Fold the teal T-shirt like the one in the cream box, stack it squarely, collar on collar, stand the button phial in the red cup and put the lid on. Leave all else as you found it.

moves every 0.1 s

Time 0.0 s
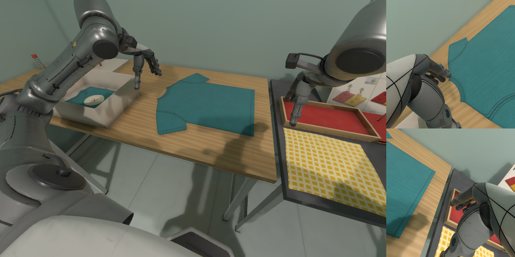C546 R570568335500600500542500591104t509490633i525612635m507613635r489613631e634530267 L456568379500600500458500409104t509510633i525388635m506387635r489387631e378568325 E525546

R500499499 L500499499
E510497
E535489
E569479
E599470
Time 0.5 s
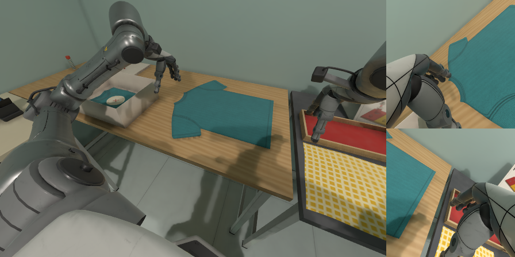C544 R582568325500600500552500585104t509490633i525612635m507613635r489613631e637530251 L473569383500600500448500415104t509510633i525388635m506387635r489387631e390569338 E532544

E614465
E609467
E584474
hold
hold
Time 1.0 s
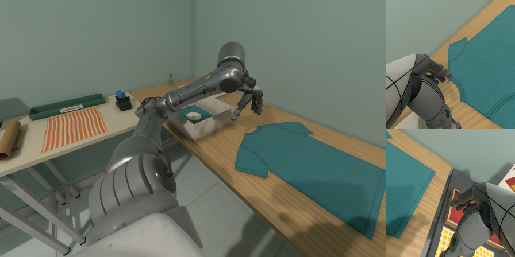C535 R618572270500600500587500549104t509490633i525612635m507613635r489613631e629534178 L553573374500600500413500451104t509510633i525388635m506387635r489387631e458572376 E561535

hold
hold
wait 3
R500499498 L499498498
R500496498e500498500 L499495498e502497500
R499491498e500493500 L500490499e502492500
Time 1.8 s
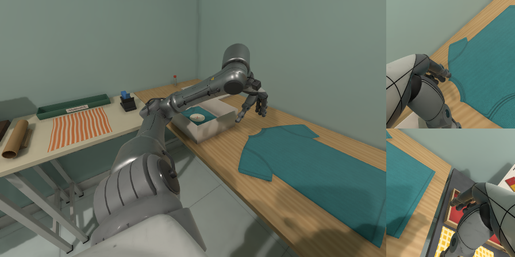C535 R619572268500600500588500547104t509490633i525612635m507613635r489613631e629534176 L555573373500600500412500453104t509510633i525388635m506387635r489387631e460572376 E562535

R499486499e500488501 L500486499e501487500
R499482499e500484501 L499482499e501483500
R500478499e500481501 L499477498e502480500
R500474499e500477500 L500473498e503476501
R499475498e500478500 L500474498e503477501
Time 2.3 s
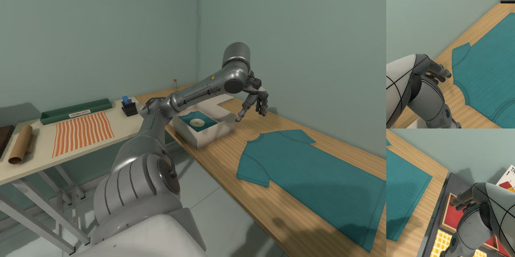C535 R619571268500600500588500547104t509490633i525612635m507613635r489613631e628533176 L555572373500600500412500453104t509510633i525388635m506387635r489387631e461571377 E562535

R499478498e500480500 L499477499e502480500
R500477499e500480501 L499477499e501479500
R500479499e500481501 L499479499e501480500
R499481499e500482501 L500480499e502482500
R499480499e500482500 L500479499e502481500
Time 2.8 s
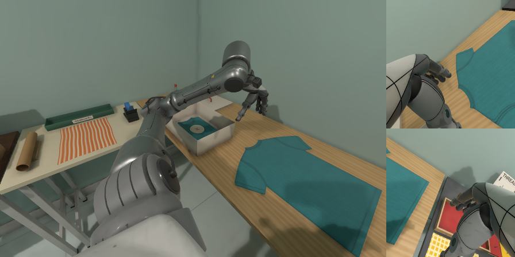C535 R619570268500600500588500547104t509490633i525612635m507613635r489613631e628533176 L555571373500600500412500453104t509510633i525388635m506387635r489387631e461571377 E562535

R500480499e500483500 L500480499e501482500
R500481498e500484500 L499481498e501483500
R500483498e501485500 L499483498e501484500
R499480498e501482501 L499480498e502482500
R499478499e500479501 L499477499e502479500
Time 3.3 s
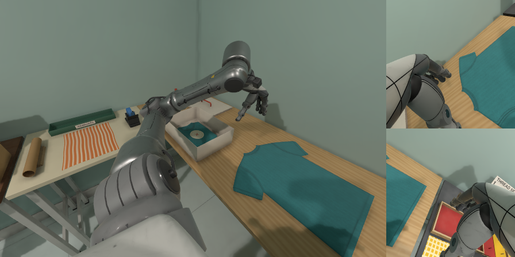C535 R619570268500600500588500547104t509490633i525612635m507613635r489613631e628533176 L555571373500600500412500453104t509510633i525388635m506387635r489387631e461571377 E562535

R499478499e500480501 L499477499e502479500
R500480498e500482500 L500480499e502481500
R500481498e500482500 L500481498e502482500
R500482499e500482500 L500481498e501482500
R499480499e500482501 L499479498e502481500
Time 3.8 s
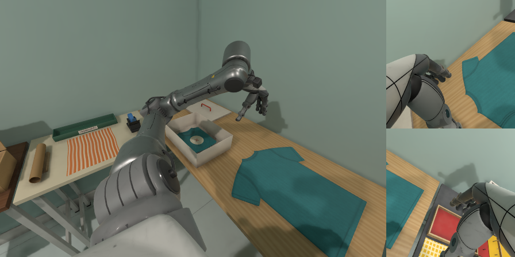C535 R619570268500600500588500547104t509490633i525612635m507613635r489613631e628533176 L555571373500600500412500453104t509510633i525388635m506387635r489387631e461571377 E562535

R499480499e501483501 L499480499e501482500
R499479498e501482501 L499479499e501481500
R499478498e500479500 L499477498e502478500
R500478498e500479500 L499477498e502479500
R500477498e500480501 L499477498e502479500
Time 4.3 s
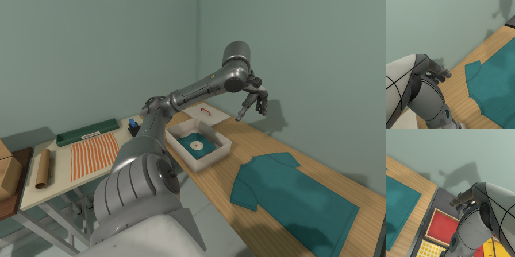C535 R619570268500600500588500547104t509490633i525612635m507613635r489613631e628533176 L555571373500600500412500453104t509510633i525388635m506387635r489387631e461571377 E562535

R499478499e500480501 L500478499e502479500
R499481499e500482501 L500481499e501481500
R499486499e501485500 L499485499e501485499
R500490498e501490500 L499489498e501490499
hold
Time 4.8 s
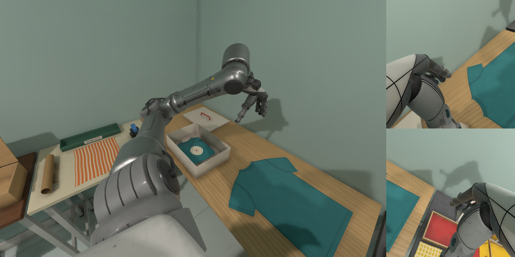C535 R619572268500600500588500547104t509490633i525612635m507613635r489613631e629534176 L555573373500600500412500453104t509510633i525388635m506387635r489387631e460572376 E562535

hold
hold
R499498499
hold
hold
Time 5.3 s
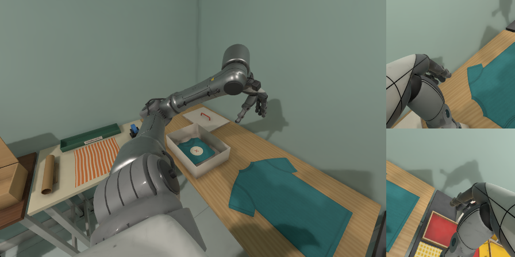C535 R619572268500600500588500547104t509490633i525612635m507613635r489613631e629534176 L555573373500600500412500453104t509510633i525388635m506387635r489387631e460572376 E562535

B506506506
B516517517
B526528528
B531534535
B532535536
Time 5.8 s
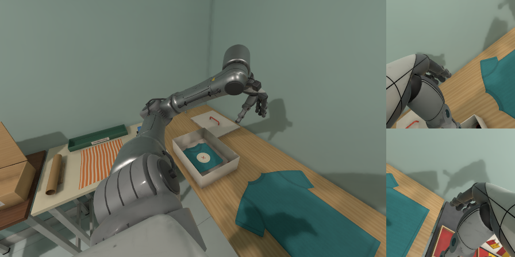C535 R619573269500600500588501547104t509490633i525612635m507613635r489613631e627534171 L555573373500600500412499453104t509510633i525388635m506387635r489387631e462572374 E562535

B528530531
B519520521
hold
hold
hold
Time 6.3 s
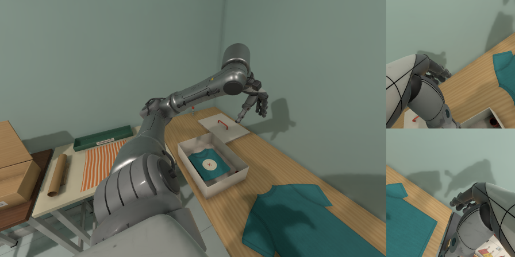C535 R619572267500600500588500547104t509490633i525612635m507613635r489613631e629534175 L554572372500600500412500453104t509510633i525388635m506387635r489387631e461572377 E562535

hold
hold
hold
hold
hold
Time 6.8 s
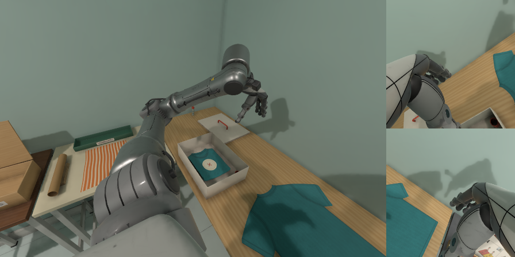C535 R619572268500600499588500547104t509490633i525612635m507613635r489613631e628534175 L555573373500600499412500453104t509510633i525388635m506387635r489387631e460572376 E562535

hold
hold
hold
E488505
E462515
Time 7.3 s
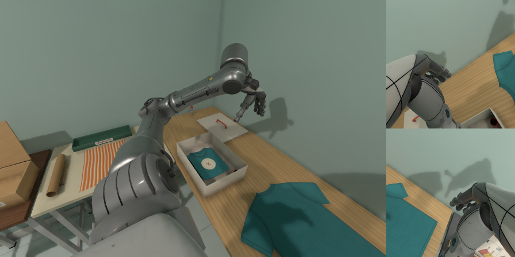C535 R618572271500600500587500549104t509490633i525612635m507613635r489613631e630534179 L551573374500600500413500451104t509510633i525388635m506387635r489387631e457572375 E561535

E428528
E397540
E379547
E378547
E394541
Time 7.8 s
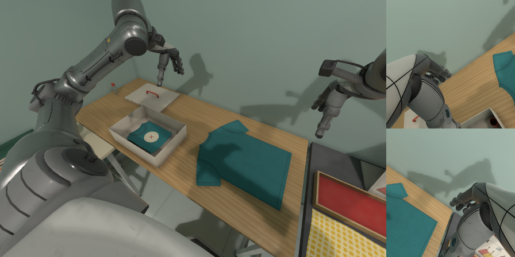C548 R578567329500600500548500587104t509490633i525612635m507613635r489613631e636529256 L467568382500600500451500413104t509510633i525388635m506387635r489387631e386568334 E529548

E426528
hold
hold
hold
hold
hold
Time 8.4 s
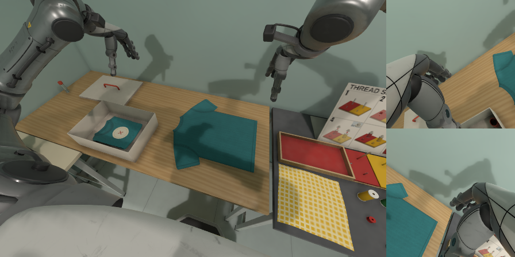C552 R557566343500600500530500595104t509490633i525612635m507613635r489613631e628528284 L438567374500600500469500405104t509510633i525388635m506387635r489387631e368566311 E518552

hold
L502499498
R503502500t501503501i500496501m500496500r500496500 L505501500t501496501i500504501m500504500r500504500
R504505502t501507501i500493501m500493500r500493500 L509503501t501493501i500507501m500507500r500507500
R506508505t502510501i500491500m500490500r500490500 L513505503t502490500i500510500m500510500r500510500
R506509506t502511500i500490499m500489500r500490500 L516507504t502490500i500510500m500511500r500510500
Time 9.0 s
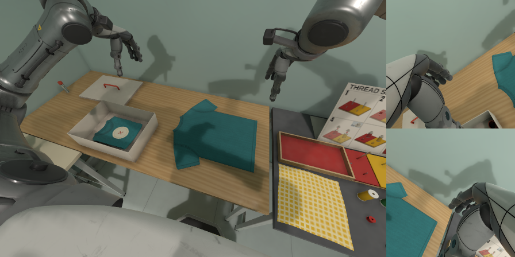C552 R559569345500600500530500595088t510499634i525603636m506604635r489604631e629529284 L442569376500600500469500405088t510501634i525397636m506396635r489396631e370567313 E518552

R507511506t501509499i500490499m500489500r500489500 L519509505t502490500i500510500m500511500r500511500
R508512507501500500500t501509500i500490500m500489500r500489500 L520509505501500500500t502491500i500510500m500511500r500511500
R509514508t501509500i500490500m500489500r500489500 L521511505t502490500i500510500m500511500r500511500
R509515508t502510500i500490500m500489500r500489500 L523512506t502490500i500510500m500511500r500511500
R509516509t502510500i500489500m500489500r500489500 L525513508t502490500i500510500m500511500r500511500
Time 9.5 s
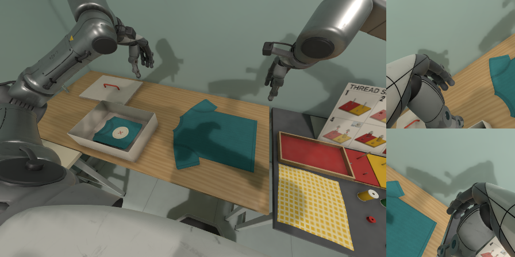C552 R562575350500600500530500595060t512512634i525588635m506588635r489588631e630534283 L452574379500600500470500405059t512487634i525412636m506412635r489411631e376570320 E518552

R510518511501500500500t502510500i500495500m500495500r500495500 L526515509501500499500t502490500i500510500m500505500r500505500
R510520511t501503500i500495500m500495500r500495500 L528517509t500498500i500505500m500505500r500505500
R511521511t500503500i500496500m500497500r500497500 L529518509t500498500i500503500m500503500r500504500
R511522512501500500500t500499500i500499500m500499500r500497500 L529520510501500500500t500498500i500503499m500501500r500503500
R511523512t501511498i500495499m500497499 L530521511t501484497i499510498m500504499
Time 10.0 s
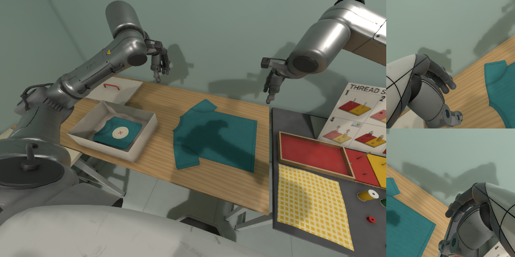C552 R568588357501600501530499595043t514520634i525580635m506580635r489580631e631540282 L468585386500600500470500405041t514478634i525422635m506420635r489421631e387577328 E518552

R511524512t500501500i500499500m500499500 L530522512t500499500i500500499m500501500
R511524512502500500500t500503500i500498500 L530523512t500495500i500501500m500503500
R510525512t501513498i499492499m500495499 L530524513502500499500t499506501i501495501m500499500
R510526512t500499500i500501500m500500501 L530525514m500499500
R510527513m500501500 L528526514
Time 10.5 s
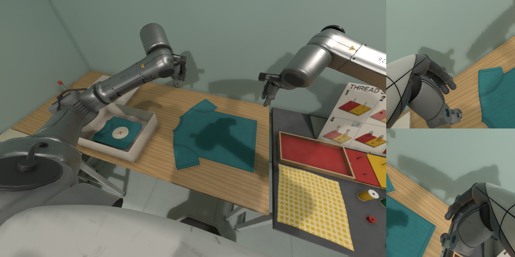C552 R573602365501600502530498595031t515529633i524575635m506577635r489579631e632548282 L484599393501600501469502405038t514476634i525422635m506421635r489421631e401585334 E518552

R510528513 L528527514i500499500
R509528512502500500500 L528527515
R508528511 L527528515502500500500
R508527511 L525528515
R507527511 L523528515
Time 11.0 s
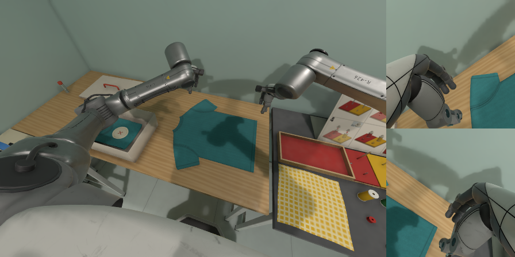C552 R578617372501600503530497595039t514523634i525579635m506579635r489579631e630556282 L498614402500600502469502405040t514477634i525422635m506421635r489421631e414592336 E518552

R506527511 L522527516501500499500
R506527510 L521528516
R506526510 L520528516
R505526509 L519527515
R505526508 L518527514
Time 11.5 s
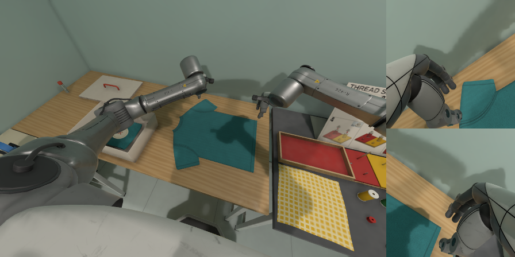C552 R581632378501600503530497595039t514523634i525579635m506579635r489579631e627564284 L510629411500600502469502405040t514477634i525422635m506421635r489421631e427597337 E518552

R504524507 L516527513
R504522507e492517503 L514526513
R504522507e491517504 L513524513
R503520506e491515504 L512523512
R503519505 L511522510
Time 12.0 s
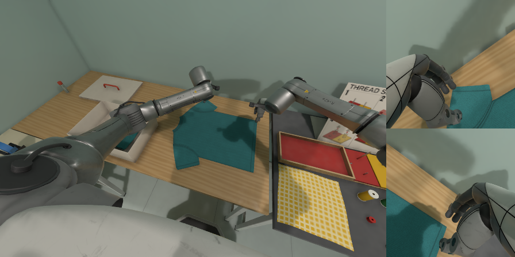C552 R583643381501600503530497595039t514523634i525579635m506579635r489579631e624572285 L517642417500600503469503405040t514477634i525422635m506421635r489421631e438600337 E518552

R502517504 L509520510
R502516504 L507518509
R502514503 L506516508
R501512502 L505514507
R501510502 L505512506
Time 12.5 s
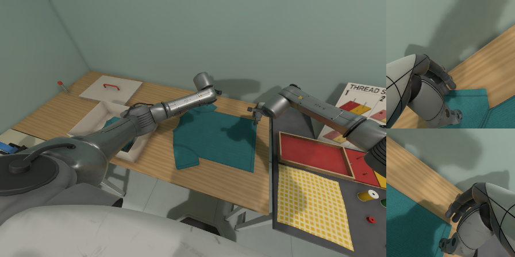C552 R584653384500600503530497595039t514523634i525579635m506579635r489579631e621576286 L522652423501600503469503405040t514477634i525422635m506421635r489421631e447601336 E518552

R501507501 L503509505
R500504500 L502505502
hold
hold
hold
hold
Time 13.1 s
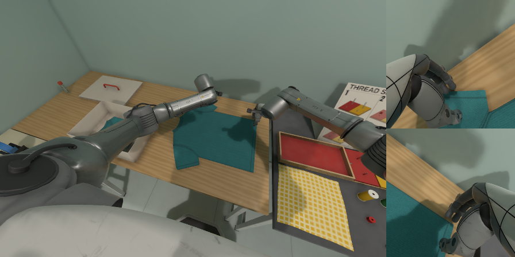C552 R584655385501600503530497595039t514523634i525579635m506579635r489579631e620578287 L523655424501600503469503405040t514477634i525422635m506421635r489421631e450602336 E518552

hold
R499498499 L499498498
R499497499 L498498498
hold
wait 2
R499502499 L500501499
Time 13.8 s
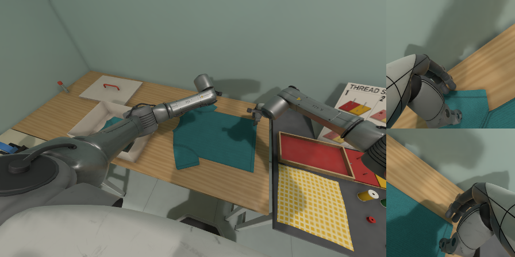C552 R584654385501600503530497595039t514523634i525579635m506579635r489579631e620577287 L523654424501600503469503405040t514477634i525422635m506421635r489421631e449602336 E518552

R499505499 L499504499
R499506499 L499506499
R500505500499500500500 L499506499
R500505500 L499505499
R500504500 L499504499
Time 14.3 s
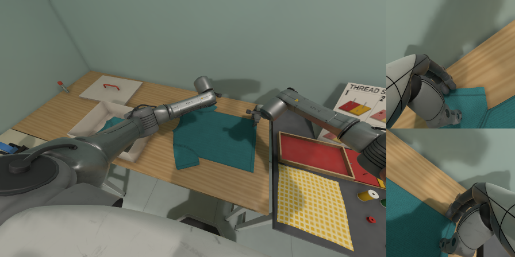C552 R584657385501600502530498595039t514523634i525579635m506579635r489579631e619579287 L523657424501600503469503405040t514477634i525422635m506421635r489421631e450603335 E518552

R499504499 L499504499
R499503499 L500503499
R499502499 L500502499
R499502499 L499501499500500500500
L499501499
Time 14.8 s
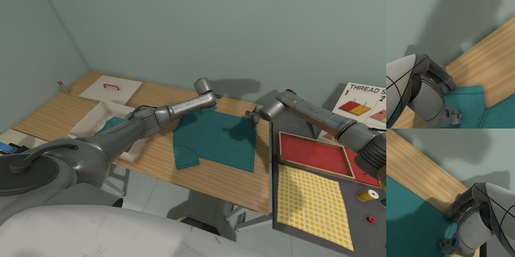C552 R584660385501600502530498595039t514523634i525579635m506579635r489579631e618580287 L522660424501600503469503405040t514477634i525422635m506421635r489421631e451603335 E518552

R500500499
hold
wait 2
R499501499t500500501 L499500499
L499501499t500501501
R499502499
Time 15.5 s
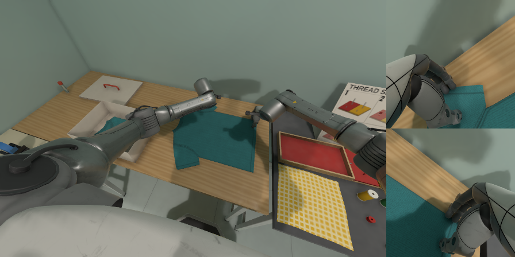C552 R584660385500600502530498595039t514523634i525579635m506579635r489579631e618580288 L523660424501600503469503405040t514477634i525422635m506421635r489421631e452603335 E518552

hold
hold
R500502500497500501500 L499502500497500501500
R500502500495500501500 L499502500495500502500
hold
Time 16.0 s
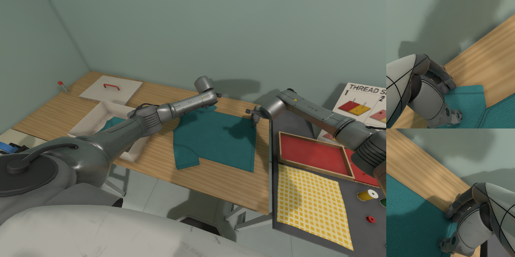C552 R584660386499600497530503595039t514523635i525579635m506578635r489579631e617580289 L523660425499600499469499405040t514477635i525422635m506421635r489421631e453601336 E518552

Rt500499500 L499501499t500501500
Ri500500501
Rm500501501 L499501499499500500500
Lm500500501
Li500499501
Rt500502500i500498500m500499500r500498500 L499501498t501497500i500500501m500501501r500502500
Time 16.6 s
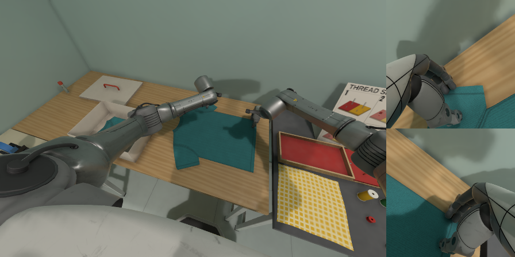C552 R584660386499600498530502595039t514523634i524578636m506578635r489579631e617580289 L523660425500600498469498405040t514478635i525422635m506422635r489421631e454601337 E518552

R499502498t501506500i500494500m500495500r500495500 L498502497t501494500i500504500m500504500r500505500
R499502496r500495500 L498502496t501494500i500506500m500506500r500505500e499499502
R499502495t501506500i500494500m500495500r500495500 L498502496t501494500i500507500m500506500r500505500
R499502496t501505500i500494500m500495500r500495500 L498502496t501495500i500506500m500505500r500505500
R499502496t501505500i500494500m500495500r500495500 L498502496t501495500i500506500m500505500r500505500
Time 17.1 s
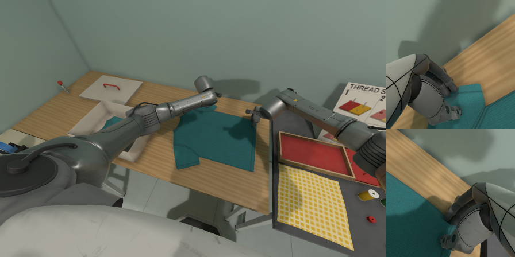C552 R584659385499600498530502595027t515529635i525572636m506573635r489573631e618579289 L522659424500600499469499405027t515471635i525427636m506428636r489427631e452601337 E518552

R499502496t501505500i500494500m500495500r500495500 L498502495t501495500i500506500m500505500r500505500
R498502496t501505500i500494500m500495500r500495500 L498502495t501495500i500506500m500505500r500505500
R498502496t501505500i500494500m500495500r500495500 L498502496t501495500i500506500m500505500r500505500
R498502495t501506500i500494500m500495500r500495500 L498502496t501495500i500506500m500505500r500505500
Rt501506500i500493500m500495500r500495500 L499502496t501494500i500506500m500505500r500505500
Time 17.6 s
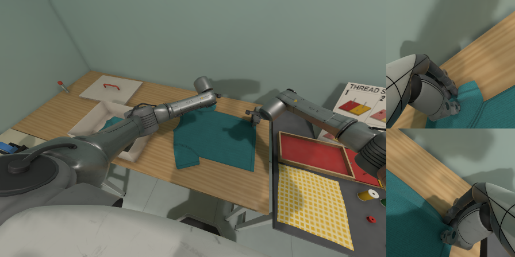C552 R584659383500600498530502595012t516535635i525564636m506565635r489565631e618579288 L522659422500600498469498405012t516464635i525436636m506436635r489435631e450602337 E518552

R499502496t501506500i500493500m500495500r500495500 L499502496t501494500i500506500m500505500r500505500
R499502496t501506499i500493499m500495500r500495500 L498502496t501494500i500506500m500505500r500505500
R498502496t501506500i500493499m500495500r500495500 L497502496t501494500i500506500m500505500r500505500
R498502496t501506500i500493499m500494500r500495500 L498502496t501493500i500507499m500506500r500505500
Rt500502499i499497499m500494499r500494500 Lt501492499m500506499r500505500
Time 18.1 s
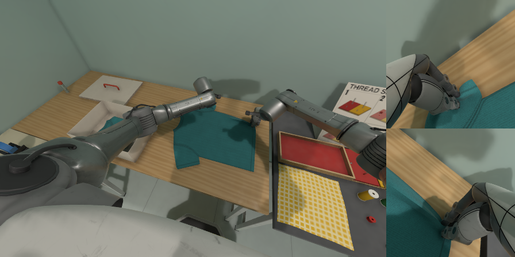C552 R583659382499600498530502595001t517541636i526557637m507558636r489557632e619579288 L521659421500600498469498405000t517458636i526444636m506443636r489443632e449602336 E518552

Rm500493499r500495500 Lt501495498i499504499m500506499r500506500
Rt502514496i498493498m500496498 L499502498t503478492i496512496m500506497
Rt504532489i497485494m499493496 Lt505463483i494520491m499510494
Rt506546478i494477489m499489493 Lt507451473i492526487m499513492
R500502498t507549473i492475487m499487492 Lt507452473
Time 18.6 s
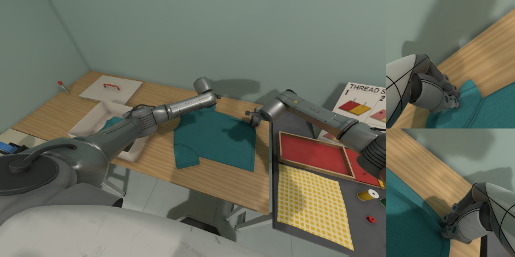C552 R583659382499600497530503595000t517541636i528552635m507556636r489552632e619579288 L521659420499600498469498405000t517457636i525445636m508444636r489449632e449603336 E518552

Rt507549473i490478488m499486492 Lt507453473
R500502499t507548473i492476487 Lt507452473i492526486m496514492
Rt507547474 Lt507452473
Rt507547474 Lt507452473
Rt507547473 Lt507453474
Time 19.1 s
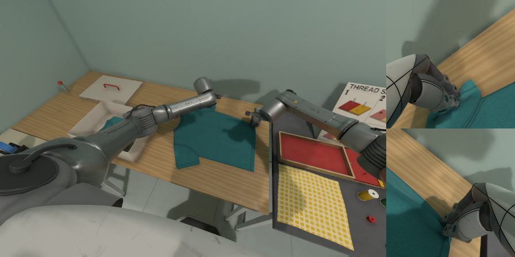C552 R583659382499600497530503595000t517543635i526554636m509557636r489552632e619579288 L521659420499600498469498405000t517455635i526445636m504447635r489449632e449603336 E518552

Rt507547473 Lt507453474
Rt507547473 Lt507454474
Rt507547473 Lt507454474r500499500
Rt507547473 Lt507454474
Rt507547473 Lt507454474
Rt507547473 Lt507454474
Rt507547473 Lt507454474
Rt507547473 Lt507454474
Rt507547473 Lt507454474
Rt507547473 Lt507454474
Rt507547473 Lt507454474
R500501499t507547473 L499499499t507454474
R500500499t507547473 L498497499t507454474
R500499499501500500500t507547473 L498493498501500500500t506454474
R500497498t507547473 L498489497t506454474
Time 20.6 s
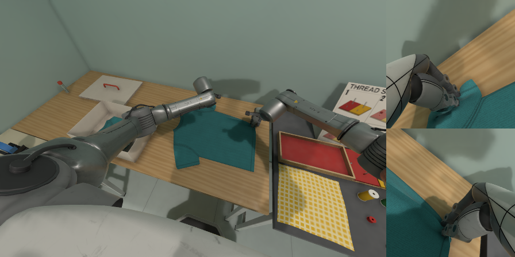C552 R583659381499600498530502595000t517543635i526554636m509557636r489552632e619579287 L521658420499600498469498405000t518454635i526444636m503447635r489449631e448603336 E518552

R499495497501500500500t507547473 L499486495501500500500t506454474
R499494497502500499500t507546473 L499484493501500499500t506455474
R498494496503500499500t507546473 L497482491502500499500t506455474
R498494495503500499500t507546473 L496480489503500499500t506455474
R498494494503500499500t507547473 L494479484503500499500t506455474
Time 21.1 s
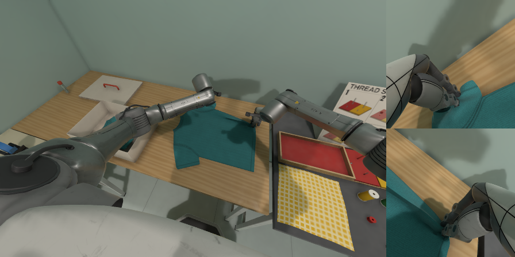C552 R583657380501600502530498595000t517543635i526554636m509557636r489552632e621578285 L520650416501600502469502405000t518454635i526444636m503447635r489449631e442603335 E518552

R497494493504500499500t507546473 L493479480503500499500t506455474
R497495493504500499500t507546473 L493481478504500499500t506455474
R498496493504500498500t507546473 L493484477504500499500t506455474e482505494
R498497493505500498500t507547473 L493488477504500498500t506455474e483505493
R498498493505500498500t507546473 L493491479504500498500t506455474
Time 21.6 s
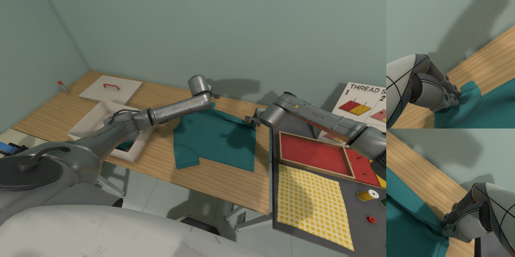C552 R582655377503600509530490595000t517543635i526554636m509557636r489552632e624578282 L517641406503599510470510405000t518454635i526444636m503447635r489449631e431607332 E518552

R498498493505500499500t507546473 L494494480504500499500t506455474
R498498494504500499500t507546473 L494495482504500499500t506455474
R498498495503500499500t507547473 L495497485503500499500t506455474
R498499496503500499500t507547473 L496498488502500499500t506455474
Rt507546473 L498498492t506455474
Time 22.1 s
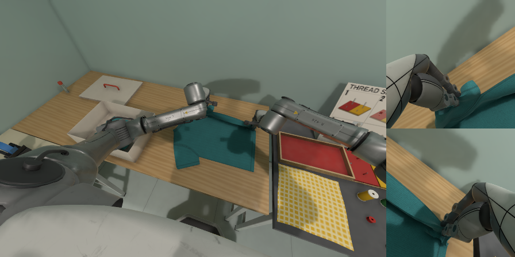C552 R581654375505599516530483594000t517543635i526554636m509557636r489552632e626580280 L514639398506598516470517406000t518454635i526444636m503447635r489449631e425611327 E518552

Rt507546473 Lt506455474
R500499499t507546473 Lt506455474
Rt507547473 Lt506455474
Rt507547473 Lt506455474
Rt507546473 L499499499t506455474
R499498498501500499500t507546473 L498498498501500500500t506455474
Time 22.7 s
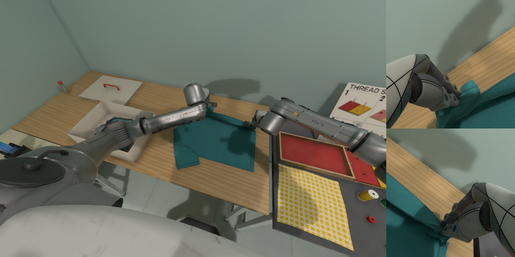C552 R581655375505598517530483594000t517543635i526554636m509557636r489552632e626580279 L514639397506599516470517406000t518454635i526444636m503447635r489449631e424611327 E518552

R499496497502500499500t507546473 L498497496503500500500t506455474
R500495495504500499500t507547473 L497496493504500499500t506455474
R500494495505500499500t507547473 L497495492504500498500t506455474
R500494494505500498500t507546473 L496494491505500498500t506455474
R497493495506500498500t507546473e502498499 L496494490506500498500t506455474
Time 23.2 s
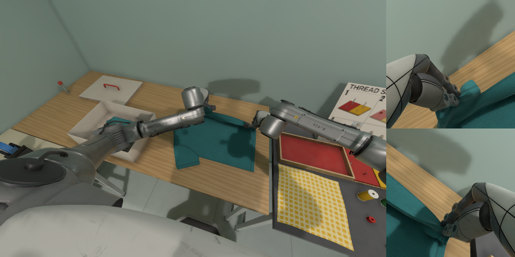C552 R581652374507597522530477593000t517543635i526554636m509557636r489552632e628581277 L513637395507597522471523407000t518454635i526444636m503447635r489449631e421613324 E518552

R491493495506499498500t507546473e497469519 L496494490506500498500t506455474
R493494494506499499500t507547473e489433539 L496495491506500498500t506455474
R490498494504499500500t507547473e469414555 L496496492505500498500t506455474
R499496494503500498500t507547473e447412559 L496495492505500499500t506455474
R509491496503502497500t507547473e436422552 L496496493504500499500t506455474
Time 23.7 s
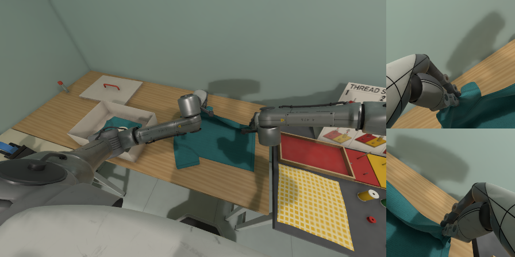C552 R577651371508594533527466590000t517543635i526554636m509557636r489552632e617549296 L511634390510594533471534411000t518454635i526444636m503447635r489449631e418616320 E518552

R512489497502502497500t507547473e436441539 L497496494503500499500t506455474
R508492498501502497500t507547474e451466525 L499497496502500499500t506455474
Rt507547474i492474486e474487512 Lt506455474
Rt507547474 Lt506455474
Rt507546473 Lt506455474
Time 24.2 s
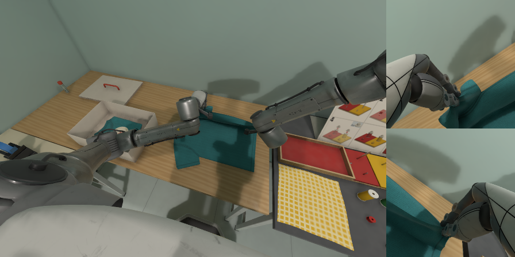C552 R581648370511593536528462588000t517543636i526555636m509557636r489552632e598533307 L510633389512593536472537412000t518454635i526444636m503447635r489449631e417617318 E518552

R500499499t507546473 Lt506455474
Rt507546473 Lt506455474
Rt507546473 Lt506455474
Rt507546473 L500499498t506455474
R500499499499500501500t507546473 L499500495t506455474
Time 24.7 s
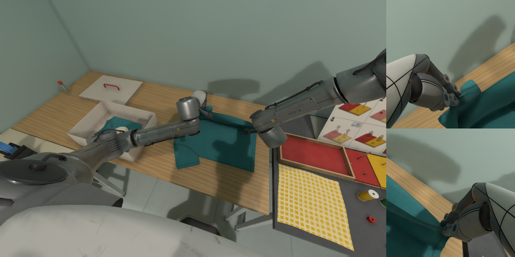C552 R581648370512593535528463588000t517543635i526555636m509557636r489552632e598532307 L510633389512593536472537412000t518454635i526444636m503447635r489449631e417617318 E518552

R500499498498500501500t507546474 L498502493501501500500t506455474
R500499497497500501500t507546474e504500498 L497503491t506455474e493500497
R500500496496500501500t507546473e508500496 L496503489501502499500t506455474
R500500496495500502500t507546473e510501495 L496504487502502499500t506455474
R500501496495500502500t507546473e508501496 L496506486502502500500t506455474
